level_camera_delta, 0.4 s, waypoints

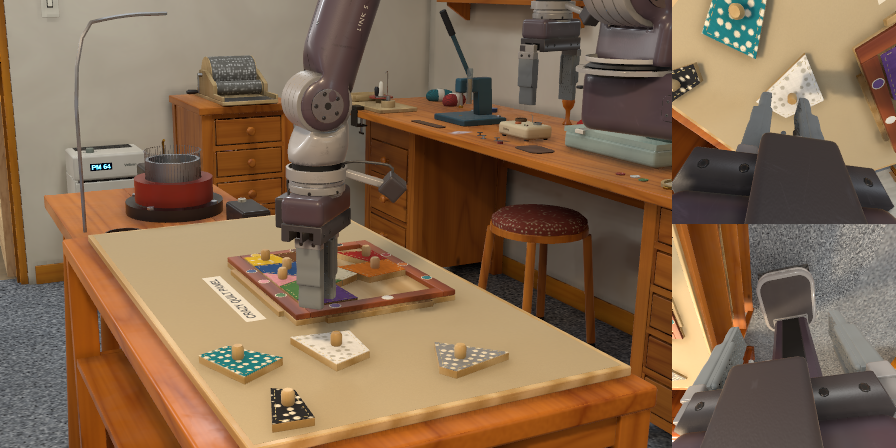R 351 178 1512, 0 100 0, 77 0 64, 94. L -21 350 1008, 0 100 1, 36 -1 93, 28. Base. Camera 1281, 0 26 97, 100 0 0

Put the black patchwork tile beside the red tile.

R500500500 L472520352499506500500 B500500500
